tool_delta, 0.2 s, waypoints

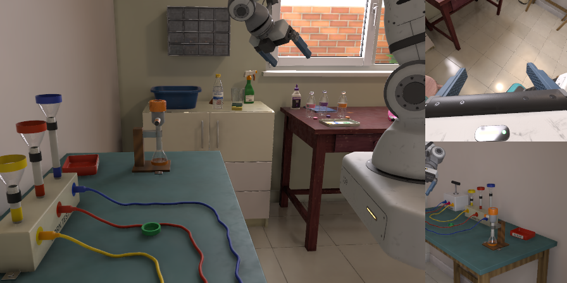R 224 38 1066, 67 62 40, 65 -24 -72, 110. Camera 398, 0 26 96, 100 -1 0

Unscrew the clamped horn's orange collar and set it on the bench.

R482460471499485512500
